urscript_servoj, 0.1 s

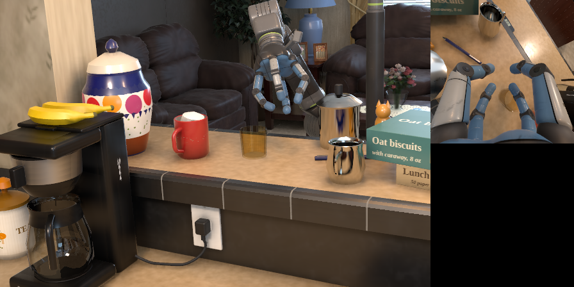R joints -4 30 72 64 163 -60 -88, 376 533 129, 12 71 -69, 90 -37 -23, 43, tips 0 -30 147, 29 0 146, 0 29 146, -29 0 146. Camera 901 1871 456, -25 -93 -28, -96 28 -6
servoj([-0.0680, 0.5173, 1.2597, 1.1144, 2.8509, -1.0397, -1.5421])
rq_move(182)
set_thumb([0.000, -0.030, 0.147])
set_index([0.029, 0.000, 0.146])
set_middle([0.000, 0.029, 0.146])
set_ring([-0.029, 0.000, 0.146])

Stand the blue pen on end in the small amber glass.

servoj([-0.1076, 0.6980, 1.4035, 1.0288, 2.8166, -1.1237, -1.6022])
set_thumb([0.000, -0.030, 0.146])
set_index([0.030, 0.000, 0.146])
set_middle([0.000, 0.030, 0.147])
set_ring([-0.030, 0.000, 0.146])
